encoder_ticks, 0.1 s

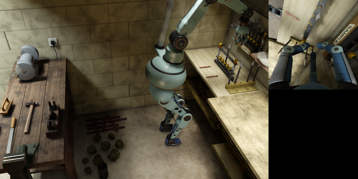R joints 1 15 97 1 56 -1, 485 -10 1015, 5 0 -100, 100 0 5, 26, tips 0 -21 147, 18 10 146, -18 10 146. Torso joints 242. Base. Camera -709 -1612 1963, 16 77 -62, 98 -20 0
2063,2219,3147,2055,2686,2033,26,0,-21,147,18,10,146,-18,10,146,242,0,0,2048

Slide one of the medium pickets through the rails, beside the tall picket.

2122,2240,3109,2066,2704,1970,27,0,-21,147,18,11,146,-18,10,146,242,0,0,2048
